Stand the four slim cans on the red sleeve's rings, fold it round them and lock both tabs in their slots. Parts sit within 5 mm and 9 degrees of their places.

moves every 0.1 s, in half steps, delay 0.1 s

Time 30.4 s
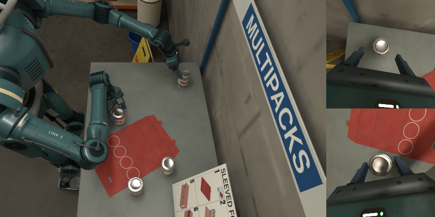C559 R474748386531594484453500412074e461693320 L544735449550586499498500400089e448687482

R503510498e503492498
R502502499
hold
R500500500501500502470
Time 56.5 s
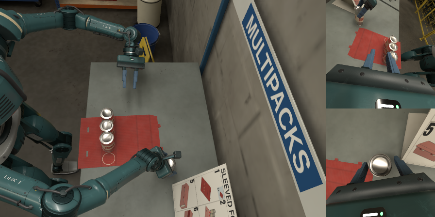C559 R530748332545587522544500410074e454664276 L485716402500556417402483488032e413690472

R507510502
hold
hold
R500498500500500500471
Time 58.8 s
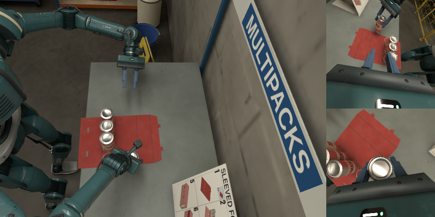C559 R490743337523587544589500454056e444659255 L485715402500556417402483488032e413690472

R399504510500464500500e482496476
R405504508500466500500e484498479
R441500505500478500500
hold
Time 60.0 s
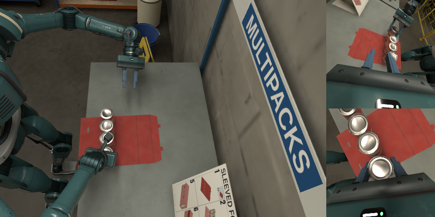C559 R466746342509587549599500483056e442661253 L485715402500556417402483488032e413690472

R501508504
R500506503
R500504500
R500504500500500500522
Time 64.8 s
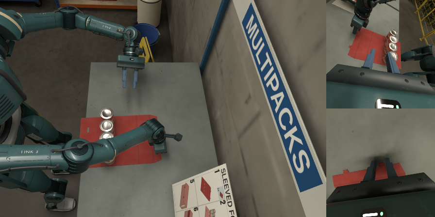C559 R525763356525597503512500401027e453682314 L485715403500556417402483488032e413690472

R497508500
hold
hold
R496508501501500502496
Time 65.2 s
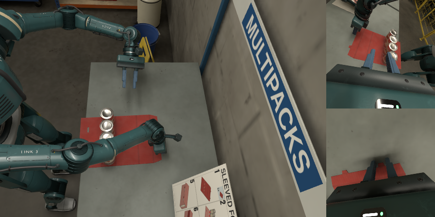C559 R525764356526596503512500401027e453683315 L485715402500556417402483488032e413690472

hold
hold
R495508504501500502496
hold
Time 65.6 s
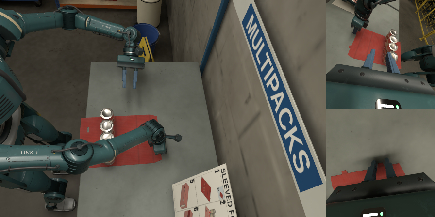C559 R525764355526597503512499401021e453683314 L485715402500556417402483488032e413690472

R495508504501500502496
hold
R496508505501498502496
hold
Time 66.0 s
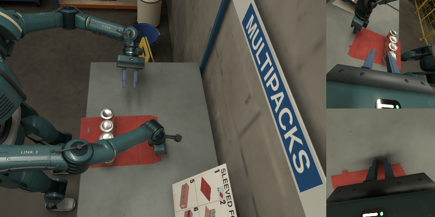C559 R525764355526597502512499401018e453683314 L485715402500556417402483488032e413690472

R496508505501500502496
hold
R495508504502500499505
hold
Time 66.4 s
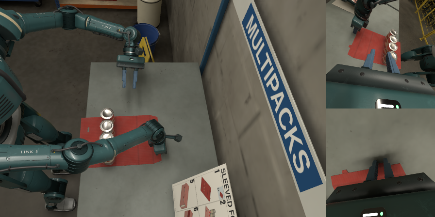C559 R525764355526597502512499401017e453683315 L485715402500556417402483488032e413690472

R495508504501500502500
hold
hold
hold
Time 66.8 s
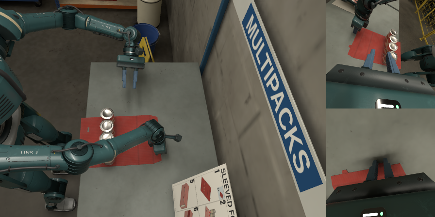C559 R525764355526596503512499401017e453683314 L485715402500556417402483488032e413690472

R495490504502500499500
R494472505502500496500
R496452501502500493500
R491442502503500490500
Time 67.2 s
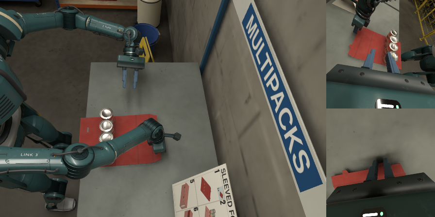C559 R524760356528596503512500401017e455680310 L485716403500556417402483488032e413690472

R484434499501500489500
R476426498502500486500e511438439
R468424497502500486500e507436444
R462426497503500488500
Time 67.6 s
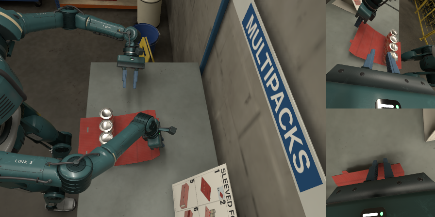C559 R521746355538592504512500401017e458670298 L485715403500556417402483488032e413690472

R458432497503500488500
R454436495502498486500
R446440496500498487500
R442444494501500489500
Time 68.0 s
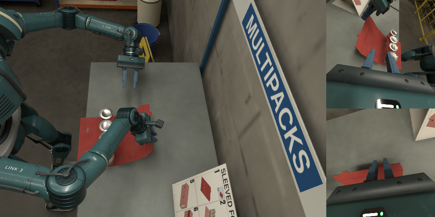C559 R513732354547588506512500401017e457658287 L485716402500556417402483488032e413690472

R438450495503500488500
R434456493502500486500
R430462494500500487500e490474475
R432468494500500490500e493480481
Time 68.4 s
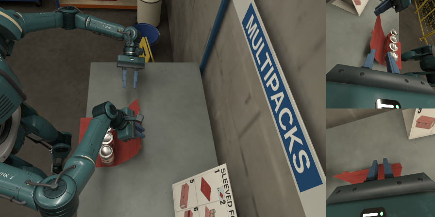C559 R499719353558581507512500401016e455652279 L485715402500556417402483488032e413690472

R456484496501498494500e495488486
R483498498
hold
hold
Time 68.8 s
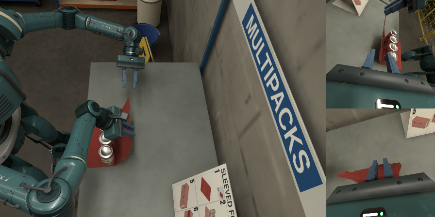C559 R492716352562578508513500401016e454649276 L485715402500556417402483488032e413690472

L500514480
L500528457500500500497
L499534450
L500532454500500500497
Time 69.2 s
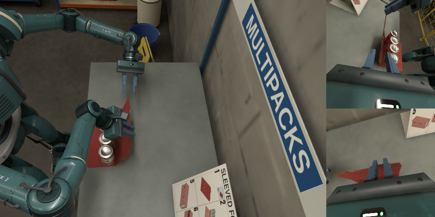C559 R492716352562578508513500401016e454649276 L485719397500556417402483488029e414691470

L499530456
L499528460
L500518474
hold
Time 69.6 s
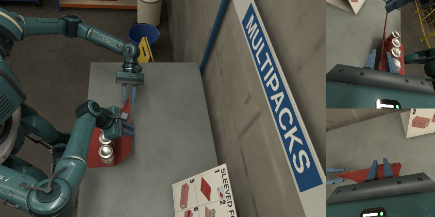C559 R492716352562578508513500401016e454649276 L485725388500556417402483488026e416695466

hold
L500500500500500500474
hold
hold
hold
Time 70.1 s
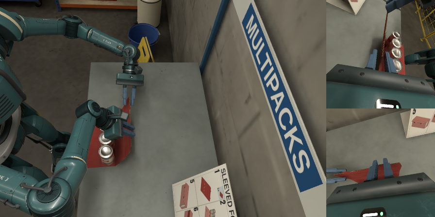C559 R492716352562578508513500401016e454649276 L485726388500556417402483488017e416695465

hold
R500504500
R500504500498500501516
hold
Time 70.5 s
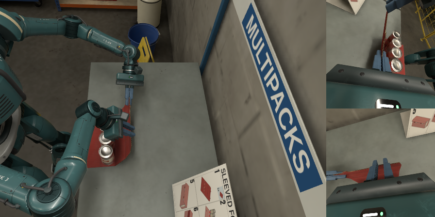C559 R492716352562578508513500401016e454649276 L485726387500556417402483488001e416696465

hold
hold
R501498502501500502521
R508492507500500503500
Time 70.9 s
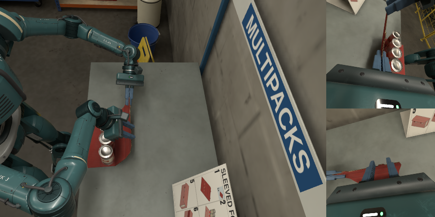C559 R491716352561579508513500401032e454649276 L485726387500556417402482488001e417696465

R514486512500502503540
R511490524500500503535
R507500535500500503540
R505506542500500503536
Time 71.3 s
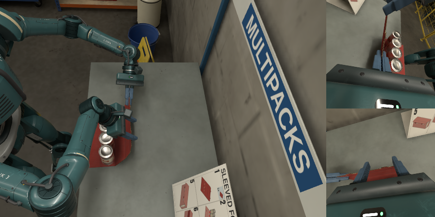C559 R493714354560580507512500401068e455648278 L485726387500556417402482488001e417695465

R503506543500500503500
R500506543499500506500
R499506538
R498504524
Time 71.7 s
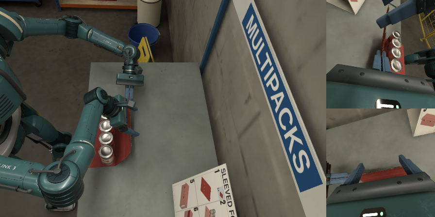C559 R494715363557582507512500401104e457649287 L485726387500556417402482488001e417695465

hold
hold
hold
R494498499
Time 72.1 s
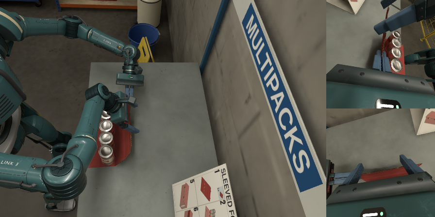C559 R494716367557582507512500401104e457650290 L485726387500556417402482488001e417695465

R487498500e499488498
R483498498500500497500e499490498
R483498498501500494500
R483500498501500489500
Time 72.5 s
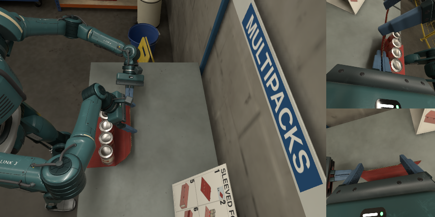C559 R491715366558581507512500401104e457649290 L485726387500556417402482488001e417696465

R483502498501500482500
R486504498502500476500 L501498502
R489508499502500470500
R492510499503500465500
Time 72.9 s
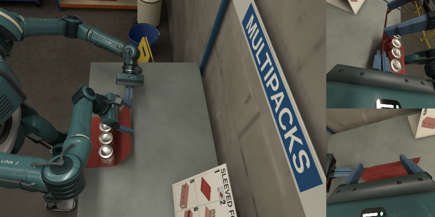C559 R489715366570571509512500401104e457650290 L485726387500556417402482488001e416696465

R494512499503500465500
R497514500504500466500e504522525
R497516500504500469500e503520530
R497516500502500470500e503504543
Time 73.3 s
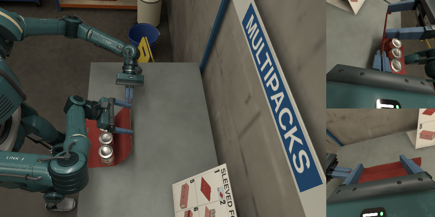C559 R488716366587549511512500401104e458654294 L485726387500556417402483488001e416696465

R498516501503502475500e500476566
R503516500501502484500e498472557
R504516499501500494500e497484532
hold
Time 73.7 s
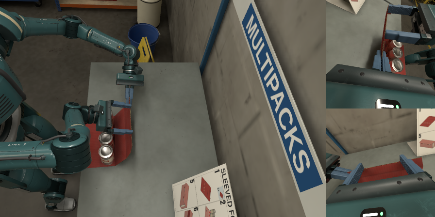C559 R489716366594531512513500401104e458651305 L485726388500556417402482488001e416696465

R499512496
R489510496501502507500
R479508493499502508500
R472506494499502516500
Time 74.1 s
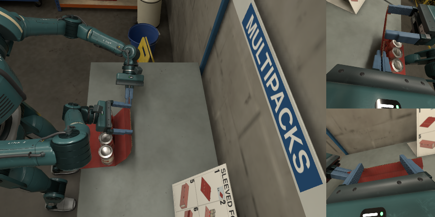C559 R488716366594531512512500401104e458649307 L485726388500556417402482488001e416696465

R469504496499500521500
R482502499
R496498501499500506500
hold
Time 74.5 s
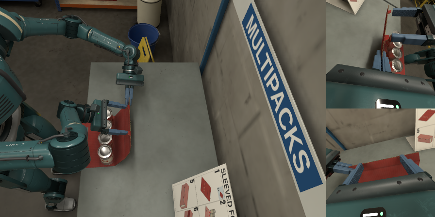C559 R484716365591540511512500401104e458648305 L485726387499556417402482489001e417695465

hold
hold
R504494499497500515500
R510486500496500531500
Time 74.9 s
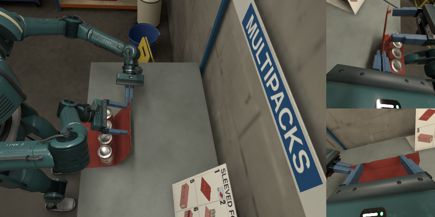C559 R484716365590542511512500401104e458648305 L485726387499556417402482489001e417695465

R514482502497500538500
R515486503497500538500e492462466
R515496503497500535500e493474478
R515506503497498532500e495486481
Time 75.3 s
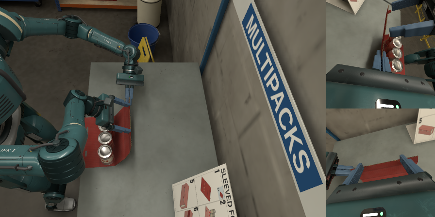C559 R487714366578562509512500401104e457640297 L485726387499556417402482489001e417695465

R511510501499498521500
R504510499499500508500
R496508501501500492500
R494506499501500479500
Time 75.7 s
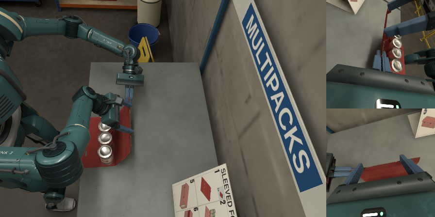C559 R489715366568573508512500401104e456639295 L485726387499556417402482489001e417695465

R493508498504500469500
R494510499503500465500
R497512500503500465500e506526534
R500512500503500468500e504528538
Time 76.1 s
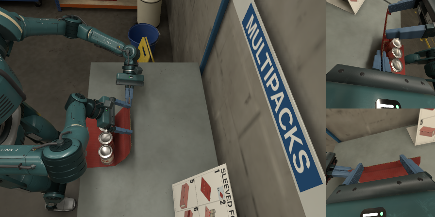C559 R488716366581558510512500401104e457643298 L485726387500556417402482488001e417695465

R503512500504502469500e504530535
R504510499505502471500
R507506499503500480500
R507504499500500490500
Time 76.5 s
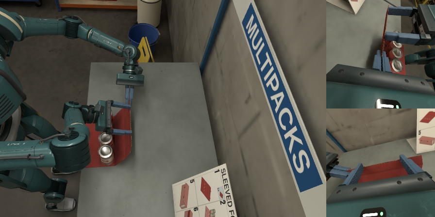C559 R488717366593535511512500401104e458649306 L485726388500556417402482488001e417696465

hold
R506504498
hold
hold
R506506498501502492500e496488534
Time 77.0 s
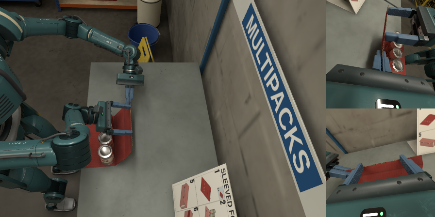C559 R488718366594533512513500401104e458650307 L485726388500556417402482488001e417696465

R506506498501502482500e491480563
R506506498501502482500e490488559
R506506498501502484500e491496545
R506504495
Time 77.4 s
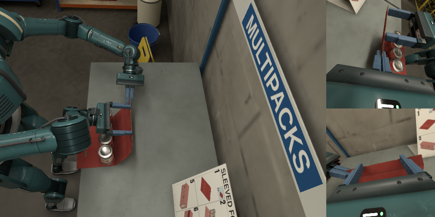C559 R488718367597522513513501401104e457648316 L485726388500556417402482487002e417696465

hold
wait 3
R506504498497502500500
hold
hold
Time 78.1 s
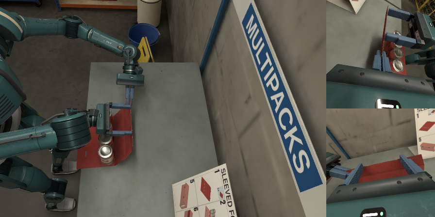C559 R488718366597519513513501401104e456647319 L485726388500556417402482487002e417696465

hold
R505504496497502502500
R496502495497502512500
R486500495496502524500
R479494496495500529500
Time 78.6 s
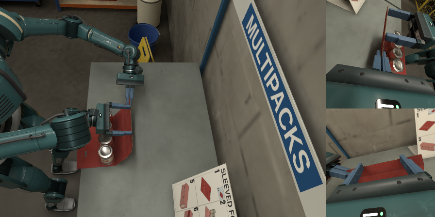C559 R488718366597522512512501401104e456646318 L485726388500556417402482488001e417696465

R478488497495500529500e496454472
R486490498497500520500
hold
hold
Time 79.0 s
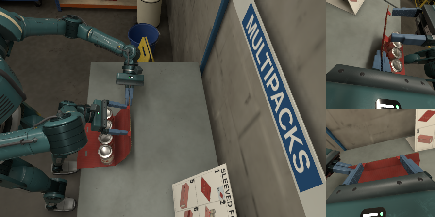C559 R484716365591540511512500401104e456639313 L485726387499556417402482489001e417695465

hold
hold
hold
hold
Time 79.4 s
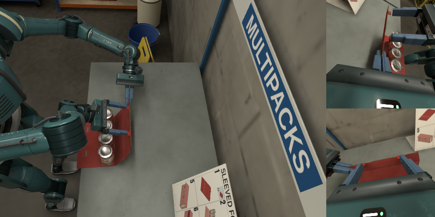C559 R484716365591540511512500401104e456639312 L485726387499556417402482489001e417695465

R504488502498500514500
R510478503496500528500
R521478501496500534500
R531490504495500536500e489464460
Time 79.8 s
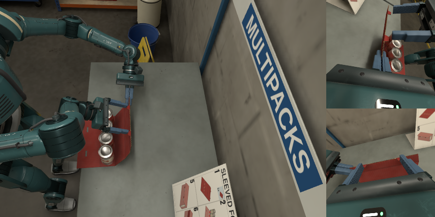C559 R485715366588547510512500401104e455635308 L485726387499556417402482489001e417695465

R538504506497500538500e492478471
R538516506497498538500e497490477
R525536503498498537500
R514556502497500535500
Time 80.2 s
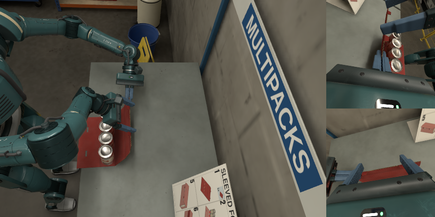C559 R492715366570571508512499401104e454630302 L485726387500556417402482488001e417696465

R514566502497500532500
R520560503497500525500 L501500502502500499521
R514536502498500514500
hold
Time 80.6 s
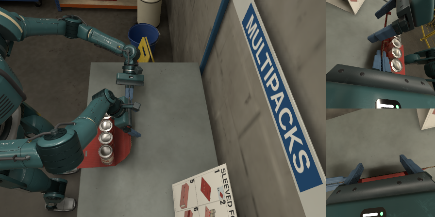C559 R496727367551586506512500401104e456638302 L485726387500556417402482489003e417695465

R497504500 L497500500
hold
hold
L499500506
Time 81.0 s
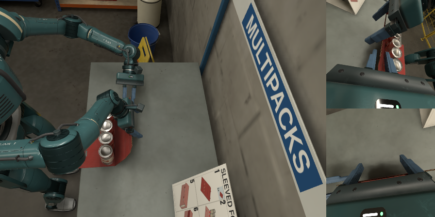C559 R497728367549587506512500401104e456639302 L485725388500557418402483488022e417695465

L496490528
L494478555
L491468570
R494502499 L485472569500500500493
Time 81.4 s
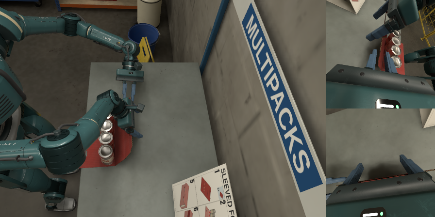C559 R497728367549587506512500401104e456639302 L484723394500557418402483488022e415694468

R486504498 L462496552502494499500
R475504497 L435526527505488496491
R469504496e497488502 L423548509508482494500
R469504496e497488502 L425558498509478493497
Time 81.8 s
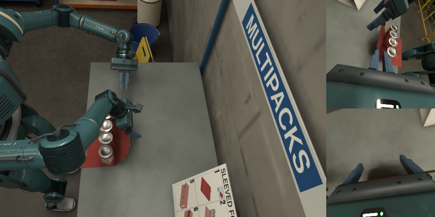C559 R495729367549587506512500401104e456639302 L476723405505558419403485483011e403691477

R471506495 L424564493511476491500
R471504495 L424564493511474491494
R472502496 L424562490512474493500
R473502498 L426560486512476493500
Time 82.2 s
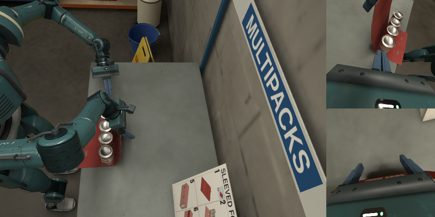C559 R489729366549587506512500401104e456637302 L460736404522564426406493466000e386687485

R473502498 L430556475509478495500
R475502497 L433550466508480497500e462524494
R483502498 L435546455507482499500e458554479
L437544445507482502500
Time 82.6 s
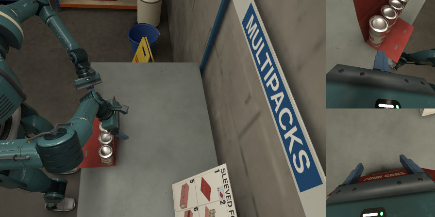C559 R483730365550587506512500401104e456637301 L445748399536568436413499451000e377687487

L442542438508482504500
L443540436508482504500
L453532445505484504500
L464524457504490502500e430566433
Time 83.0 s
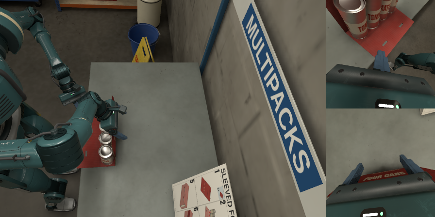C559 R482730365550587506512500401104e456637301 L432757386542572444420500440000e367704477

L472520464504492502500e389568399
L472520466504492502500e354564357
L480514480e389536383
L491508495503498500500
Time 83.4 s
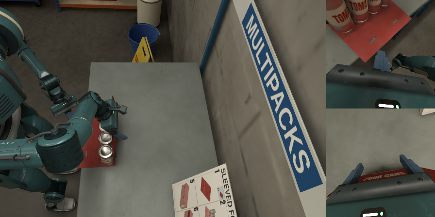C559 R482730365550587506512500401104e456637301 L425761377544574449425500434000e345718456

hold
hold
L503518500
L507538502
